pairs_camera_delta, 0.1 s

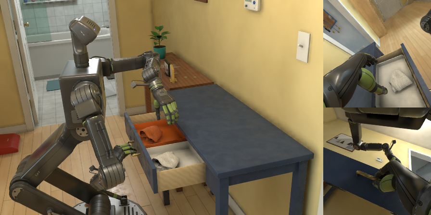R -147 201 1775, 76 -19 62, 3 -94 -33, 0, tips 16 40 124, 21 53 126, 4 45 121, -13 47 121, -28 49 109. L 11 54 1645, 12 96 26, -50 -16 85, 88, tips 15 5 124, 21 -98 125, 4 -99 125, -12 -99 122, -27 -97 106. Base. Camera 896, -5 -92 -38

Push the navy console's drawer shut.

R: position x=-5 y=+1 z=-2 rotation rx=-0.2 ry=-0.2 rz=+0.0 grip=+1 thumb thumb_x=+5 thumb_y=+36 thumb_z=-20 index index_x=-4 index_y=-35 index_z=-21 middle middle_x=+1 middle_y=-4 middle_z=-2 ring ring_x=+0 ring_y=+0 ring_z=+0 little little_x=+0 little_y=-1 little_z=-1 | L: position x=-8 y=-31 z=+14 rotation rx=+0.1 ry=+0.0 rz=+0.1 grip=+1 index index_x=+0 index_y=-1 index_z=+0 ring ring_x=+0 ring_y=+1 ring_z=+0 little little_x=+0 little_y=-1 little_z=-1 | base forward=+0 left=+0 turn_left=+0.0
